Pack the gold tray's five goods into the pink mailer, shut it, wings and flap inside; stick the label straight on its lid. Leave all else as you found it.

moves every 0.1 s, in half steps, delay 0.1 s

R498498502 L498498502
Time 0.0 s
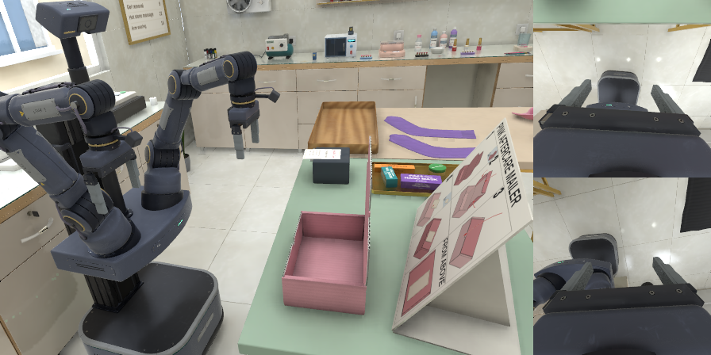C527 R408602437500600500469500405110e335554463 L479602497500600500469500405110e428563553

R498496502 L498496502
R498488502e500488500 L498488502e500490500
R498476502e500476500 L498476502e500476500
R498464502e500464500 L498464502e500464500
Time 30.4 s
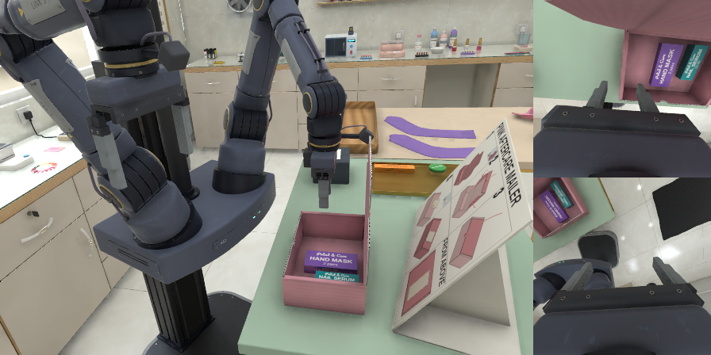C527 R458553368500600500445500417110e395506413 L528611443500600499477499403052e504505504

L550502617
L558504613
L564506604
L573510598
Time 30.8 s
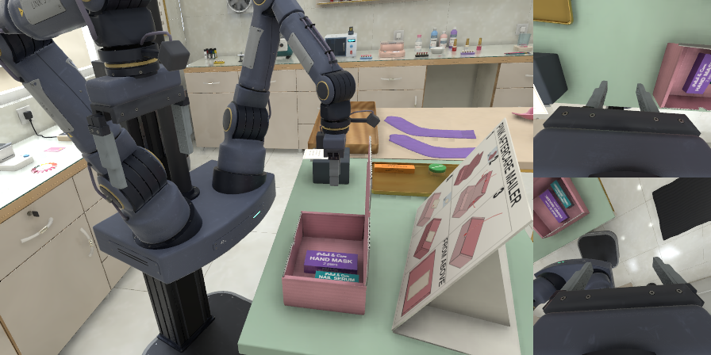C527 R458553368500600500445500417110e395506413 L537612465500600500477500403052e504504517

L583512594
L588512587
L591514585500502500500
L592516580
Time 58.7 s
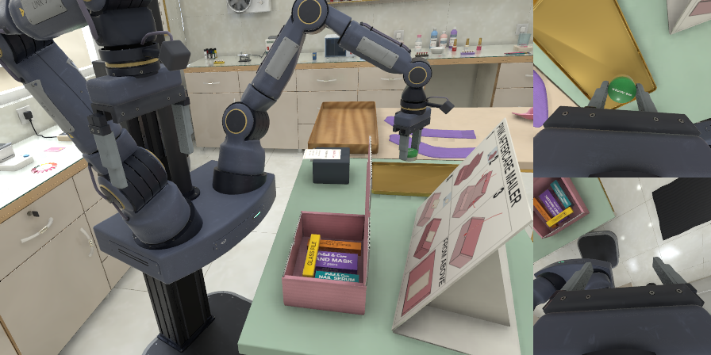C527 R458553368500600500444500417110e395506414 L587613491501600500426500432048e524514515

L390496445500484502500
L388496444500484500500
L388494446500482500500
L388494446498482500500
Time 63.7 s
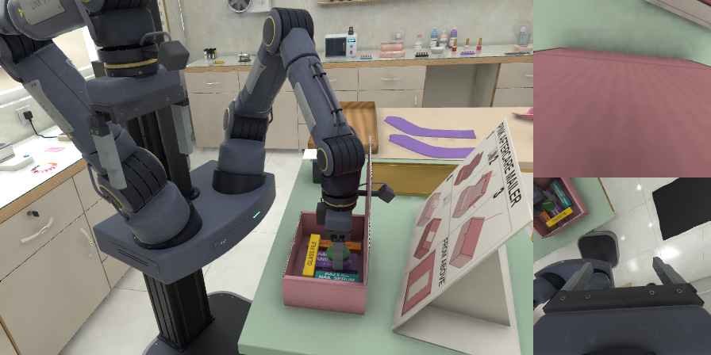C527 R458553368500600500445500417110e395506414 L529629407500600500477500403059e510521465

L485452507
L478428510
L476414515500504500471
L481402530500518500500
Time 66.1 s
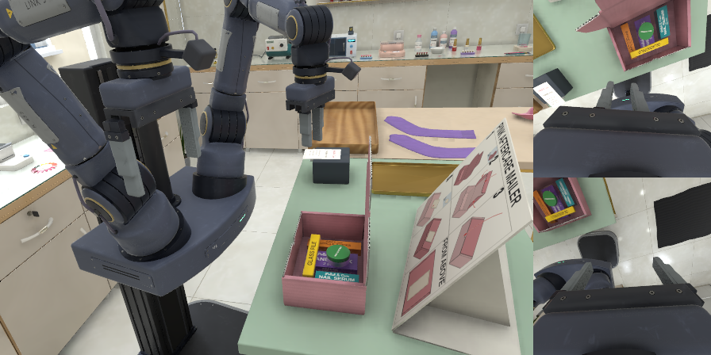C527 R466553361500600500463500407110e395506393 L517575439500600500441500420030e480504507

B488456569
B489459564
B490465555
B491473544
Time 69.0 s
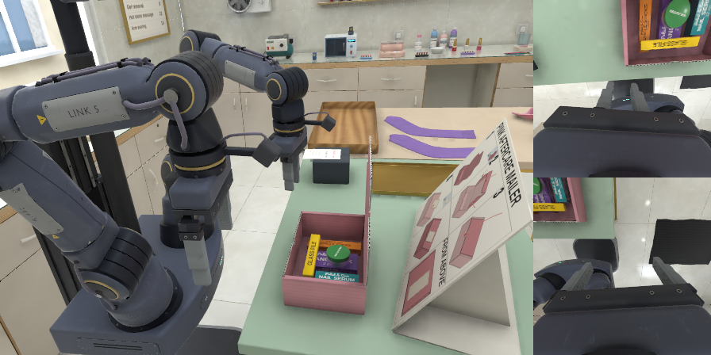C527 R477582355500600500487500401110e400535369 L508604443501600500462500407030e455533500

hold
hold
R498500502
hold
Le510504508
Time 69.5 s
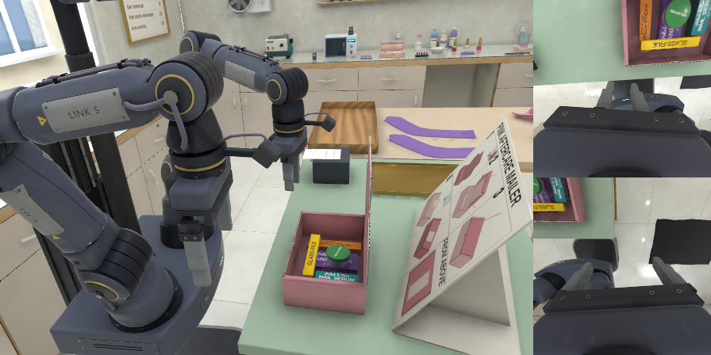C527 R477582355500600500487500401110e400535369 L508604443501600500462500407030e455532500

Le517506515
Le520508519
Le522510518
Le522510518
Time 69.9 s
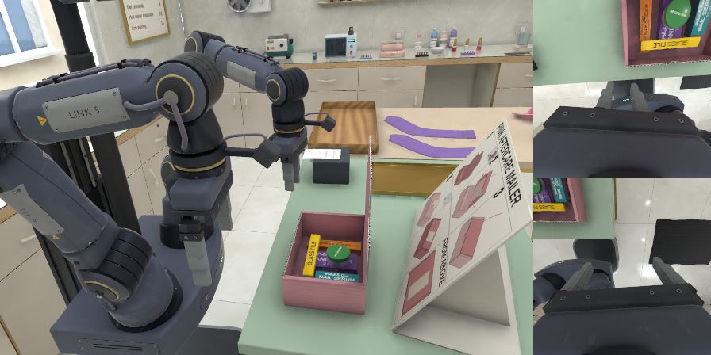C527 R477582355500600500487500401110e400535369 L508604443501600500462500407030e459534504

Le521510516
Le524512518
Le526514518
Le525514516
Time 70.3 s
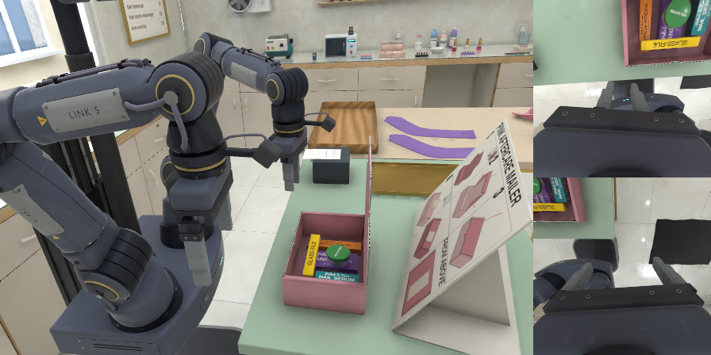C527 R477582355500600500487500401110e400535369 L508604443501600500462500407030e463536507

Le526514518
hold
Le511506506
hold
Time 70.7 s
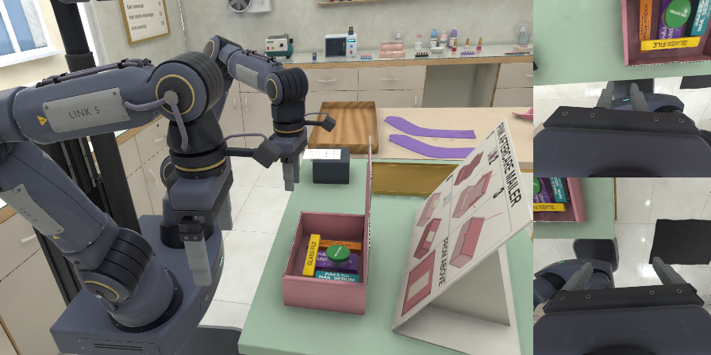C527 R477582355500600500487500401110e400534369 L508604443500600500462500407030e467538510

hold
R500500502502498500460 L500498502498502500500
R517508503505484495460 L512494510491514498500
R538518505512470490460 L528488519485528497500
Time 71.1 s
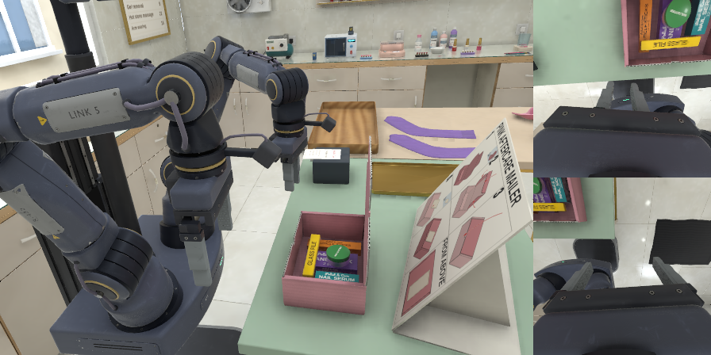C527 R477582356500600501489501401110e401534368 L508604443500600499461499408030e467539512

R557526510519454484460 L542482527477542496500
R569530511523444479460 L551480531471552495500
R573532511525442479460 L555478534468558494500
R573530511525440479460 L555476534468558494500
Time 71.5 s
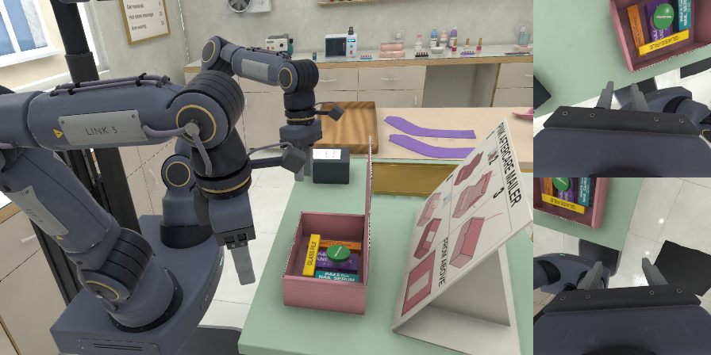C527 R488587357508599515520513403070e408534366 L516601448501599483437487424030e465540518

R575524510522438478500 L558474528468558494500
R575514510520440476500 L558474518471558489500
R579498508516440475500 L564470504473560485500
R583480507511438471500 L568468493476560480500
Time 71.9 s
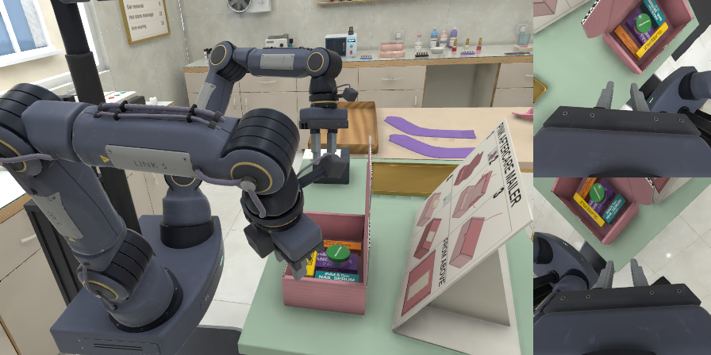C527 R507593360511592538567522429030e429536361 L531595454493591460408479468030e474547525

R587464508505440471500 L572468480478556478500e583556485
R587454506502442469500 L572464470479556475500
R568458506501454473500 L560472474484544479500
R547468503502466479500 L543478478486532482500
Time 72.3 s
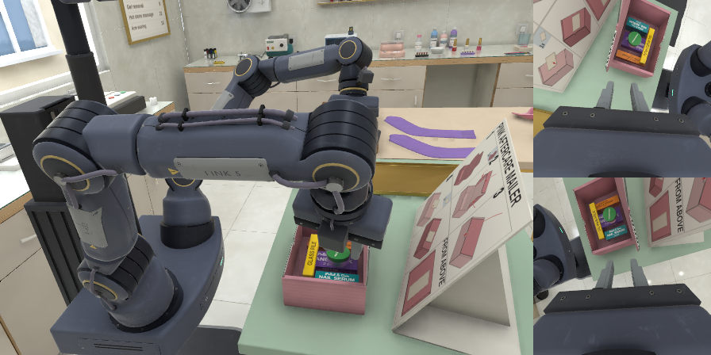C527 R524586361511588546592509462030e443541358 L545588451489586450401491507030e487556522

R523482504502482489500 L521486490494518489500
L506494497
hold
R498498500
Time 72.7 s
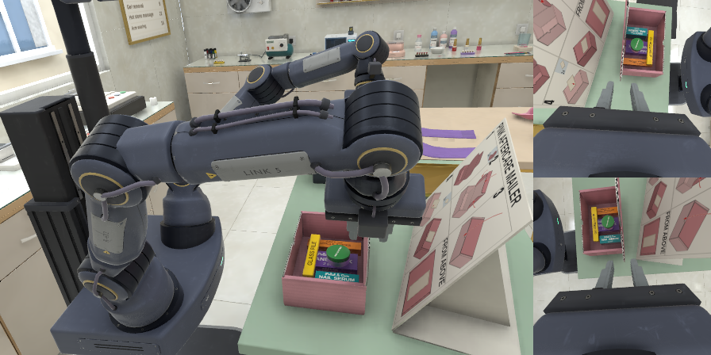C527 R531582362511586549598501478030e451545356 L551585448488584447403500523030e494560516

hold
hold
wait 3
R496496501
hold
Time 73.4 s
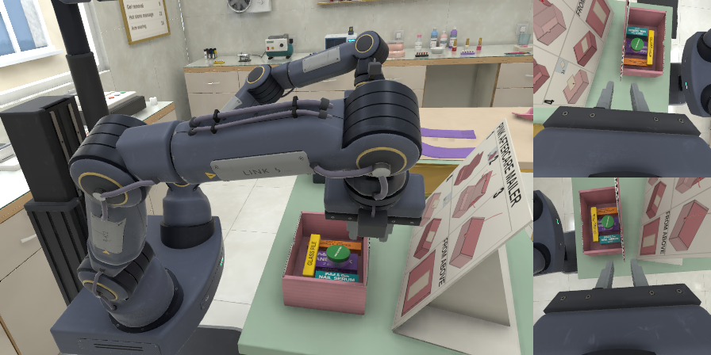C527 R531582362511586549597500477030e451545356 L551585448488584447403500522030e493560516

hold
R498498502
hold
hold
R501510506498500498500 L497510494
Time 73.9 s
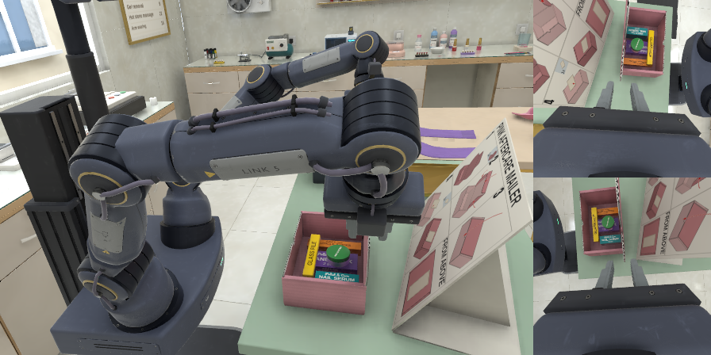C527 R531581362511586549597500477030e451544356 L551585448488584447403500522030e493560516

R505522513498500498490 L496522489498500500490
R505530517 L495532483
R504534520 L494532481
R502536522 L492534479
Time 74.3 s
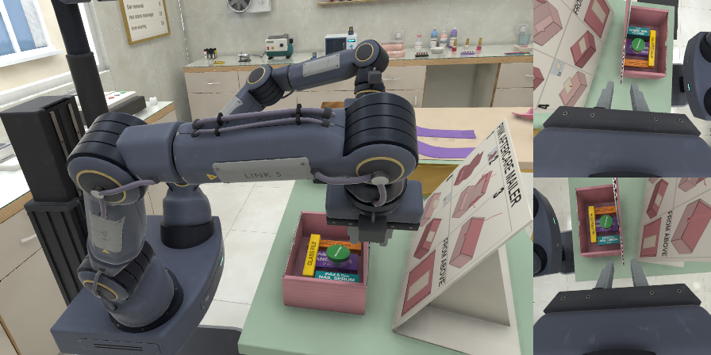C527 R532587364511587548597500477030e450544357 L551591445488584446403500523030e494561517

R502534522 L492532479
R503528518 L493528483
R503524514 L495524485
R500514510 L497512493
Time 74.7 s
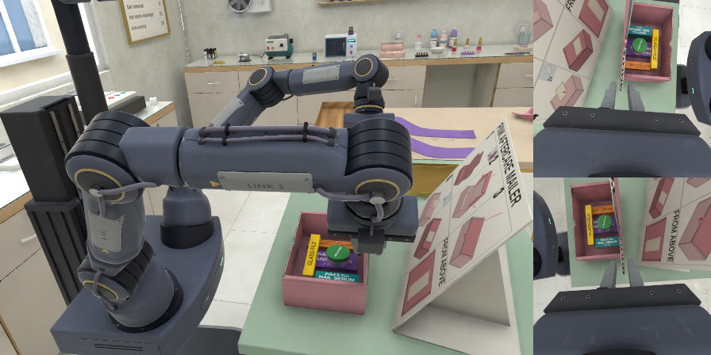C527 R533595369512587548597500477020e450544357 L550598440488584446403500522020e495562518

hold
L498498500
R498498500500500498480 L498498500500500500480
hold
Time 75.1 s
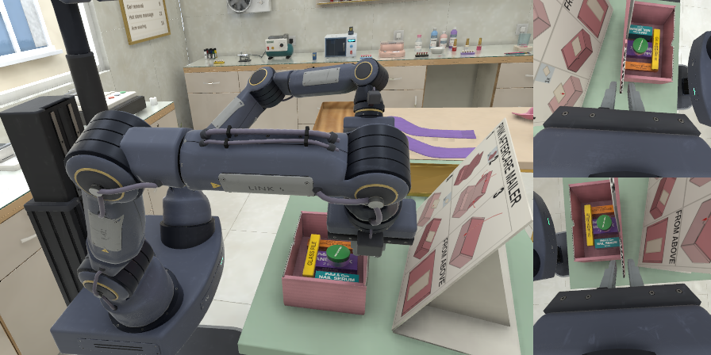C527 R533595369512587548597499477020e449543357 L550599440488584446403500522020e495562518

hold
hold
hold
hold
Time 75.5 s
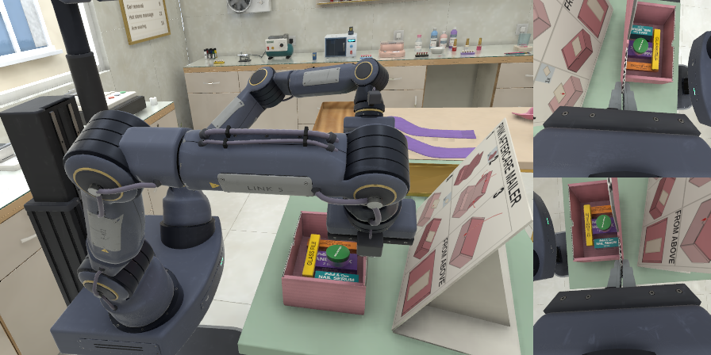C527 R533595369512587548597499477002e449543357 L550599440488584446403500522002e495562518

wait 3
R493498503500518500500 L490500502500484500500
R489498504500536500500 L484500503500466500500
R483498507500548500500 L476500502500452500500
R483498509500556500500 L473500499500444500500
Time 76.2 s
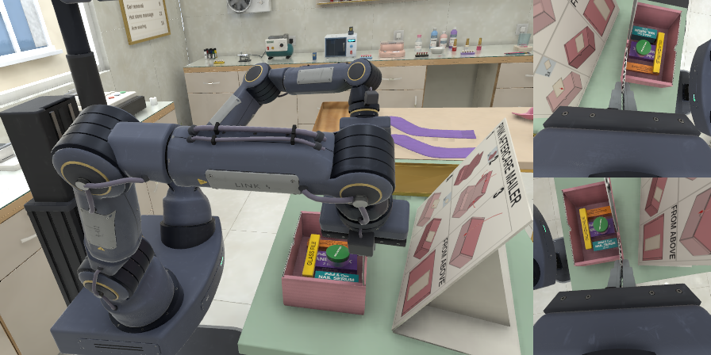C527 R532595370521587546592499460002e441539359 L548599440498583445400501505002e486556523

R482498514500560500500 L473500497502440502500
R485498515500562502500 L475500495502438502500e436450498
R486498515500562502500 L476500490502438502500
R487498517498562502500 L475500488500438500500
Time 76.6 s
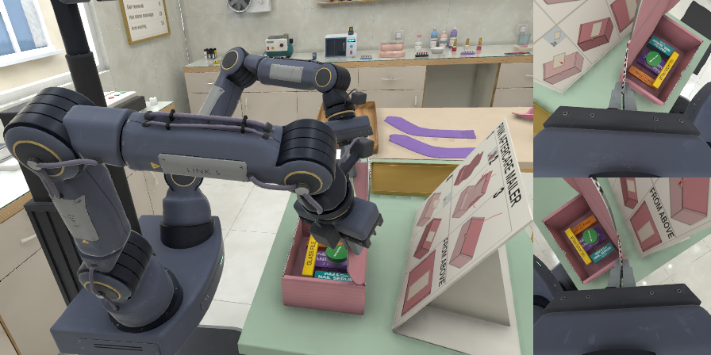C527 R529595372539586532565499424002e427535363 L543599439522583449408500460002e472545523

R489498518498560500500 L477500486500440500500
R491498518500560500500 L479500486502442502500
R493498520500562502500 L483500483502438502500
R496498521500560502500 L485500483500440502500
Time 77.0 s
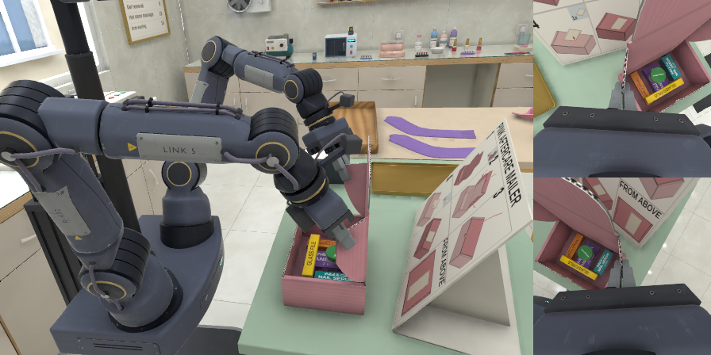C527 R527595376549587511523499403002e420534365 L538599436542583465436500423002e463538515

R498498521500560500500 L488500480500440500500
R497500519502556498500 L488500480500442498500
R491504516500544490500 L485504486496456491500
R482506514496528478500 L481510495494472479500
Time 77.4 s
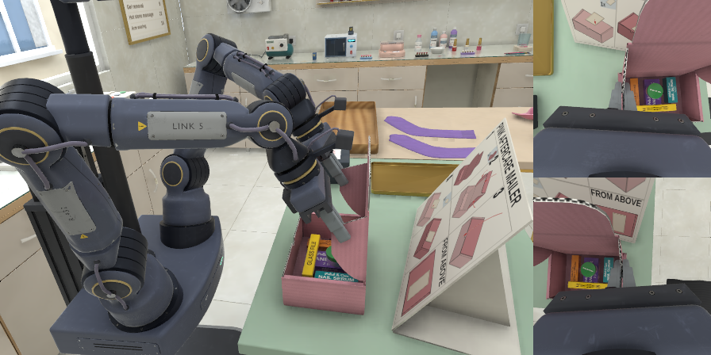C527 R526595379550586491485499401002e422533366 L536599432553583484470500405002e464536507

R474512511494512471500 L476514502493486471500
R471514507492504467500 L477518506492494467500
R471516506492502467500 L477520508492498467500
R472518505492502467500 L479522508492498467500
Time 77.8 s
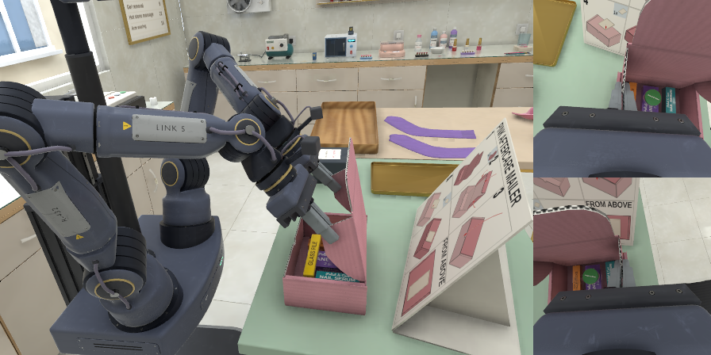C527 R522598381565573482472500404002e413534364 L532602432571569487482499402002e458534506

R474520505492502467500 L481522508491498465500
R476522504492502467500 L483524507494498467500
R478524504492500469500 L483524507494498469500
R480520504493500473500 L487520505493498473500
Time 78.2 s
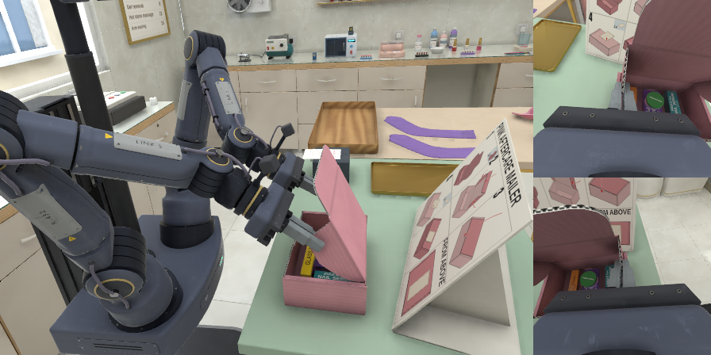C527 R516603383584550477473502404002e408535363 L528607433587545482481498402002e458533502

R487512505497502484500 L492512501495498483500
hold
hold
L498498502
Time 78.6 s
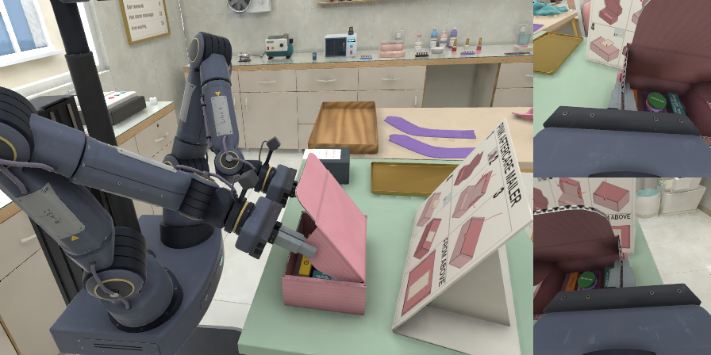C527 R514605383588541476473503404002e410534364 L526610433592535481481497402002e461534499

R498500500500500500514
hold
hold
hold
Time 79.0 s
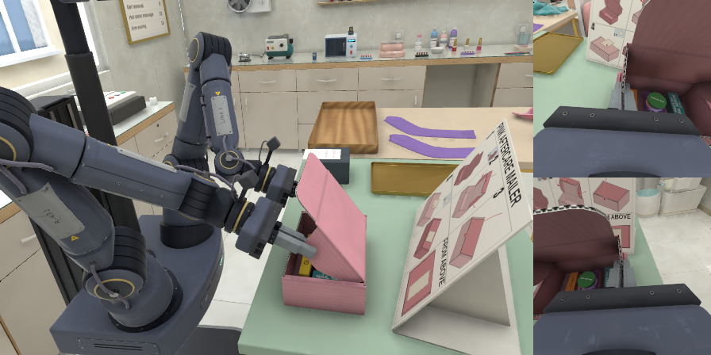C527 R514605383588541476473503404012e410534364 L526610433592536481481497402002e461534499

R496496503
R481490506500498500500
R463482507498498502500
R456474502494494509500
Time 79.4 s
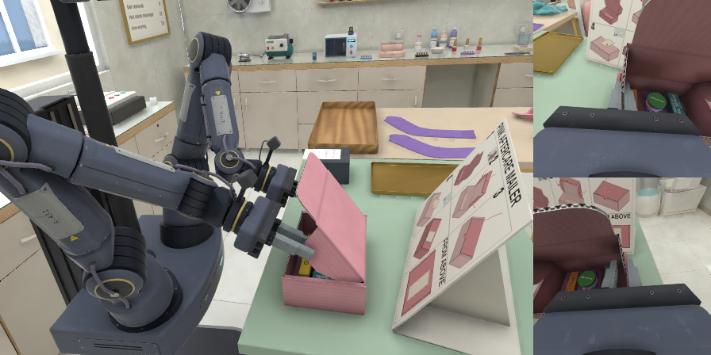C527 R513605384588541477473503404016e407535363 L526609433592536481481497402002e461534499

R458470496489488516500
R475474484484484523500
R493478475479480530500
R501478471478478535500
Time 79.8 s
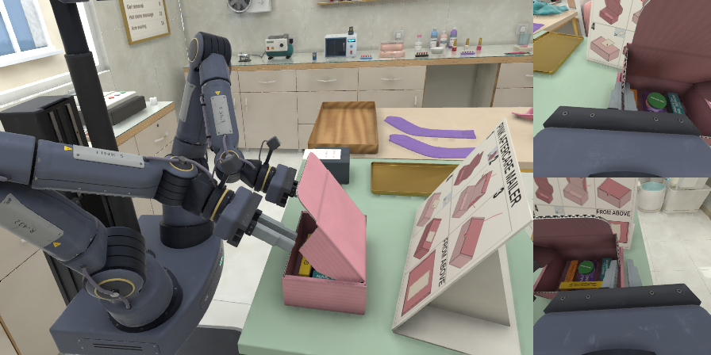C527 R505599381584551480483490402016e390540361 L526609433592536482482497402002e461534499

R501478471480478532500
R503476473480476532500
R508474478478474533500
R523462483476468535500
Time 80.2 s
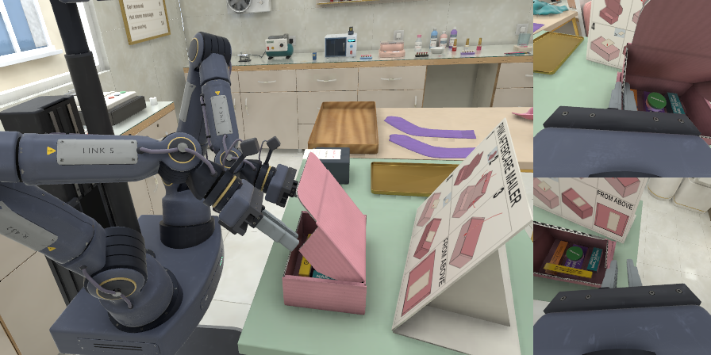C527 R506594375572568485505473404016e391541359 L526609433592536482482497402002e461534499

R539450489474460537500
R548442493472454538500
R551438499472450538500
R550440509474448537500
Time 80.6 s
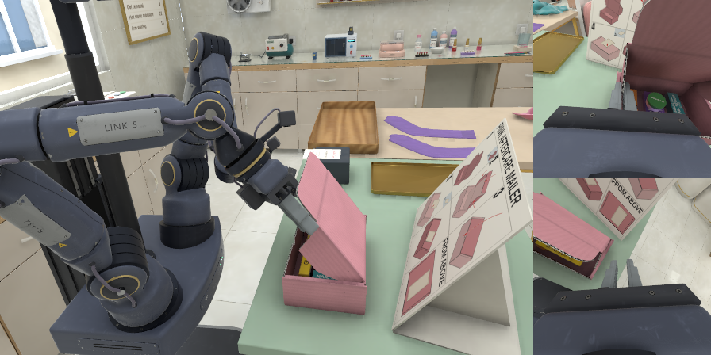C527 R513584373558581489536462415016e403537361 L526609433592536482482497402002e461534499

R546450526476450533540
R536470564479452528540
R525488601484454523540
R517500621488454521538
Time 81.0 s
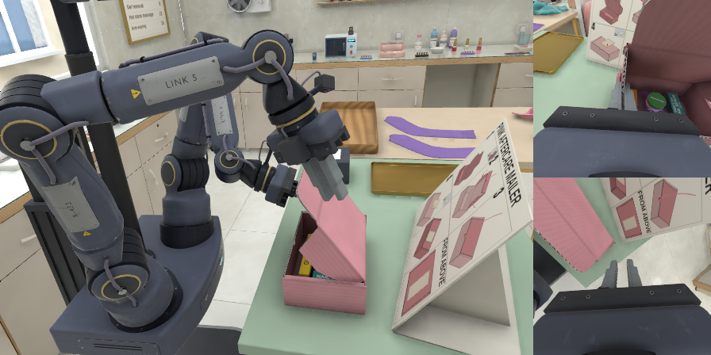C527 R523574379539592492574464443020e424532369 L526609433592536482482497402002e461534499

R514502617490458520500
R511504602491466516500
R505506582494474511500
R495508560497484507500
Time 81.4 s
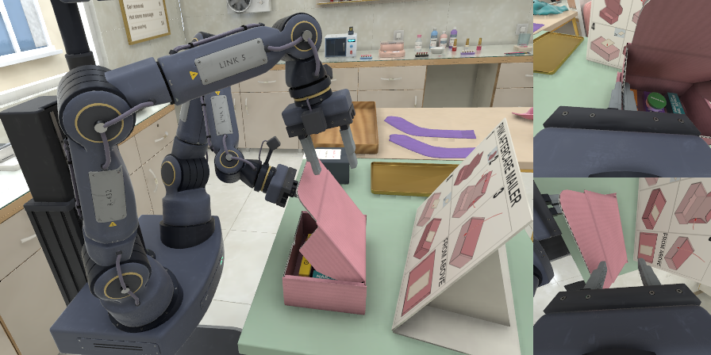C527 R526575406526596494593474474056e441533380 L526609433592536482482497402002e461534499

R490510543
R483516530
R477522521
R476526511
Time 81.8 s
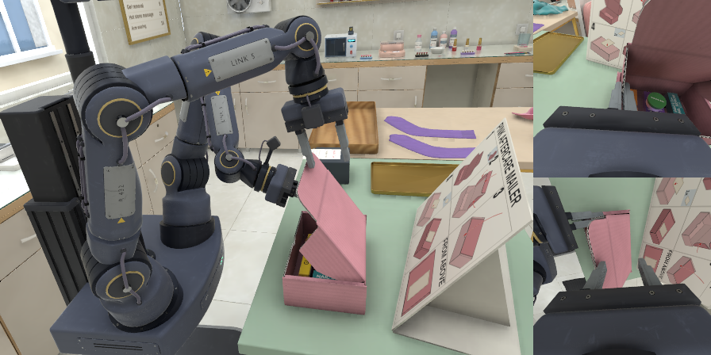C527 R524577414524597494594475478057e442533382 L526609433592536482481497402002e461534499

R475530509
R481536508
R487542505
R494542503
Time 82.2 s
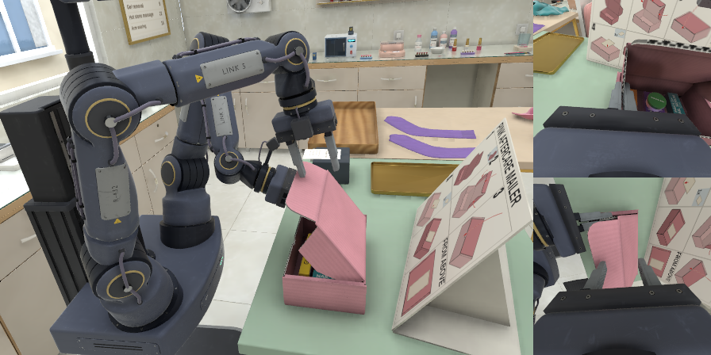C527 R520583416524597494594475478057e438532380 L526610433592535482482497402002e461534499

R502542500500500502500
R510542498501500506500
R513540495502500510500
R517534495504500511500
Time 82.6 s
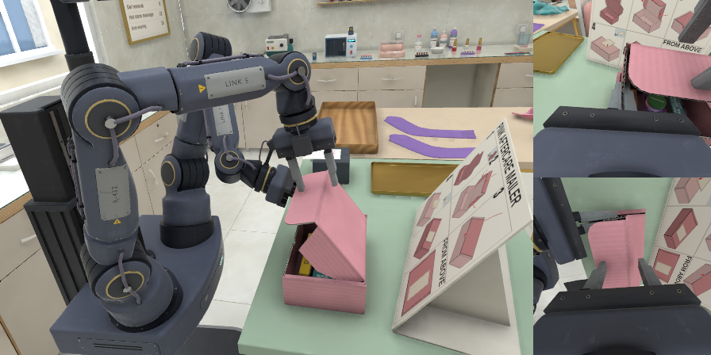C527 R520593416520598495595479479058e441533381 L526610433592536482482497402002e461534499

R517528495505502515500
R506510499505502515500
R492494501503500516500
R486484503503500514500
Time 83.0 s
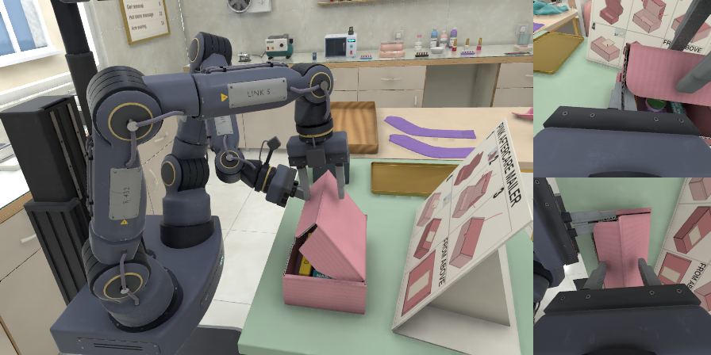C527 R523597416510599497597490478058e447534382 L526610433592536482482497402002e461534499

R486484503505500513500e510504510
R492490501
R496496501500500502500
hold
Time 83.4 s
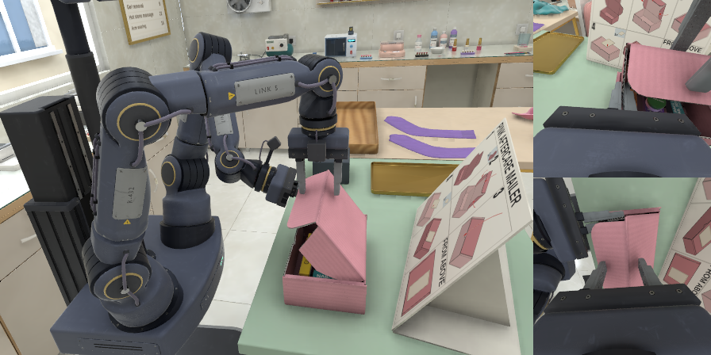C527 R520594416501600500598499478058e449535384 L526610433592536482482497402002e461534499

hold
L498498500500500500512
hold
hold
hold
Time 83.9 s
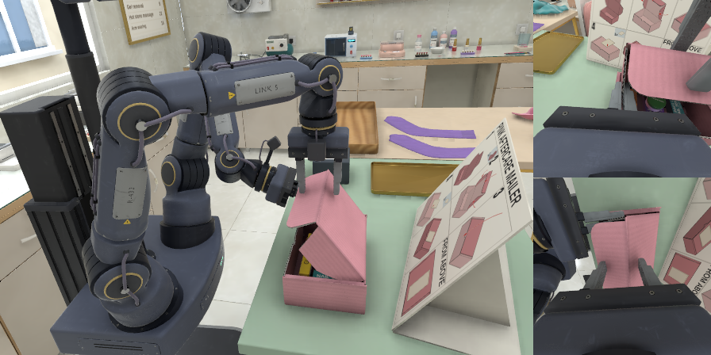C527 R520594416500600500598500478058e449535384 L526609433592536482482497402010e461534499

L494498501
L478492504502502500500
L459484512502504500500
L447474520499506506500
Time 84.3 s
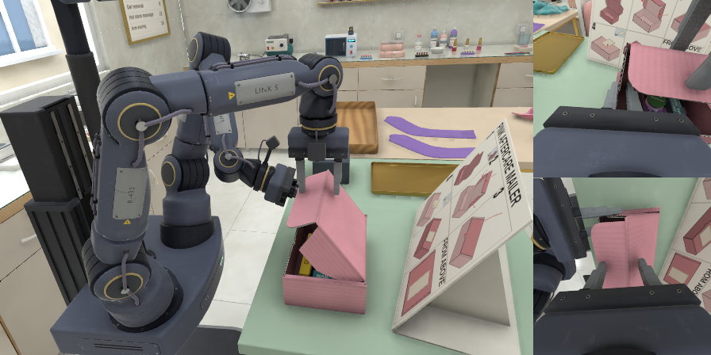C527 R520594416500600500598500478058e449535384 L524609434591536481481497402014e457533502

L451472530497506515500
L479480541493506530500
L506486544489506541500
L515484538485508541500
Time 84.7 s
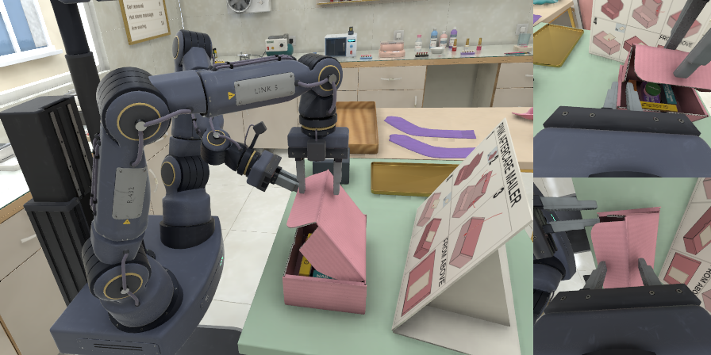C527 R520594416500600500598500478058e449535384 L516604440586546477478492403014e445533514

L514484530486508535500
L515486526490506532500
L518492519490508532500
L521496512492510532500
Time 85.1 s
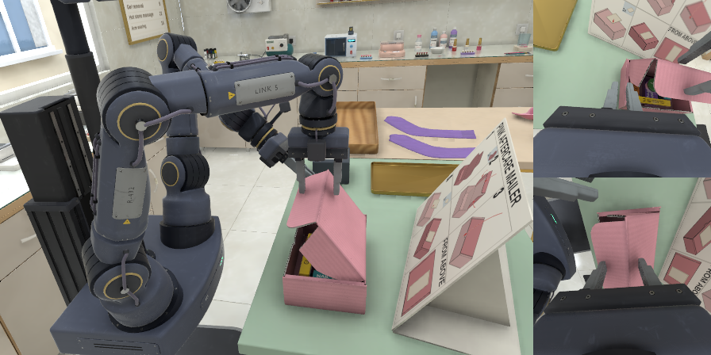C527 R520594416500600499598500478058e449535384 L520601447569565467477476406014e434534523

L524498508492512534540
L536502499492518542500
L549506489491524549500
L560508483490528555500
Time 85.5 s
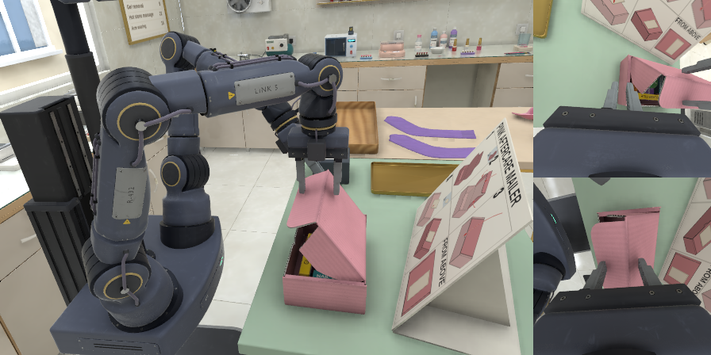C527 R520594416500600499598500478058e449535384 L526601449546578457477464410014e439534520

L563508480490532557500
L565506478490530557500
L560506474489526551500
L553510466490524545500
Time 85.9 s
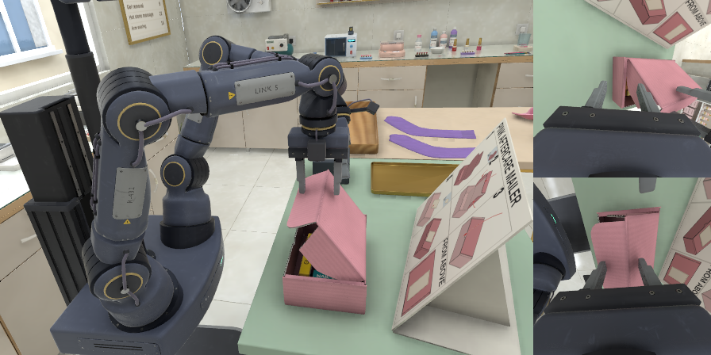C527 R520594416500600499598500478058e449535384 L542603445495583445478445419054e477543506

L547522436493522540500
L536532408495516529500
L520538388
L508538389
